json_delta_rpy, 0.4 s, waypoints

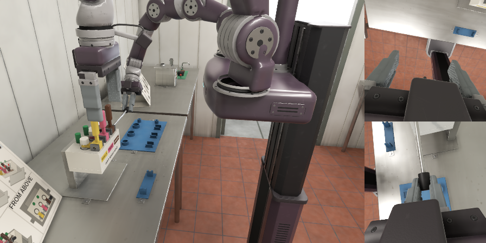R 490 -217 194, 0 64 -77, 100 -1 -1, 19. L 349 299 427, 0 -1 -100, 0 -100 1, 94. Base. Camera 135 756 624, 10 -89 -44, -99 -12 2

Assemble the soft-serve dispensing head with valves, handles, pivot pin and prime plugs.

{"right": {"position": {"x": 0.6, "y": 94.8, "z": -1.6}, "rotation": {"roll": 0.1, "pitch": -0.1, "yaw": 0.1}, "grip": 0.00}, "left": {"position": {"x": 0.4, "y": -0.1, "z": -0.1}}, "base": {"forward": -0.2, "left": 0.0, "turn_left": 0.0}}
